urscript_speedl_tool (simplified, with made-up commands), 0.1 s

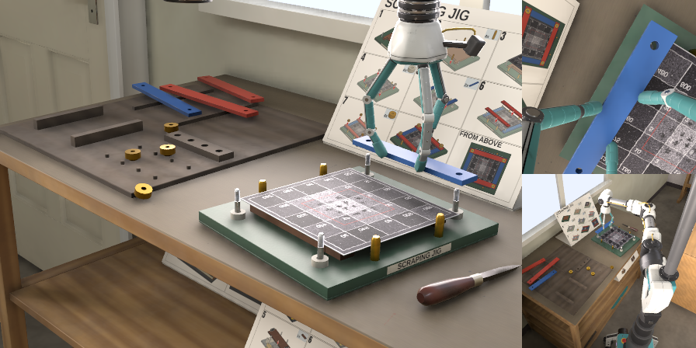R 228 418 1177, 3 100 2, -81 4 -58, 57, tips 0 -16 201, 37 24 200, -37 26 199. Base. Camera 508, 0 36 93, 100 0 0

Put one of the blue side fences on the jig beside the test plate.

speedl(in_tool([0.000, 0.000, 0.000, 0.00, 0.00, 0.00]), a=5)
rq_move(194)
set_thumb([0.000, 0.000, 0.000])
set_index([0.000, 0.000, 0.000])
set_middle([0.000, 0.000, 0.000])
set_base([0.000, 0.000, 0.00])
